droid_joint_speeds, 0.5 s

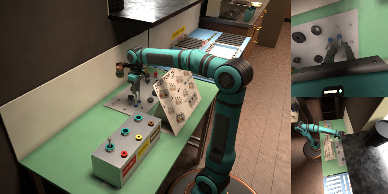R joints 14 -2 106 0 76 -15, 616 -138 922, 0 0 -100, -1 100 0, 30. Base. Camera -27 892 1666, 41 -73 -54, -86 -51 3

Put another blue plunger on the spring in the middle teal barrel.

[0.00, 0.02, 0.06, 0.00, -0.08, 0.00, 0.73, 0.000, 0.000, 0.000]
